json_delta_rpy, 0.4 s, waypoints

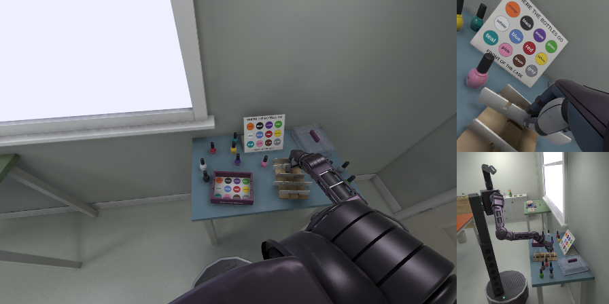R 370 -481 61, 8 -4 -100, 87 -48 9, 0, tips 11 33 104, 19 42 106, 5 45 105, -8 33 53, -17 33 48. Base. Camera 116 -38 718, 54 -27 -80, -46 -89 0

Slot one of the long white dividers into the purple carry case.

{"arm": {"position": {"x": -3.7, "y": 43.4, "z": 51.1}, "rotation": {"roll": 0.7, "pitch": 0.1, "yaw": 0.0}, "thumb": {"thumb_x": 3.6, "thumb_y": 19.6, "thumb_z": -8.0}, "index": {"index_x": -1.5, "index_y": -6.8, "index_z": -3.3}, "middle": {"middle_x": -0.4, "middle_y": -7.3, "middle_z": -3.3}, "ring": {"ring_x": 0.0, "ring_y": 0.0, "ring_z": -2.0}, "little": {"little_x": 0.5, "little_y": 0.1, "little_z": -2.0}}}
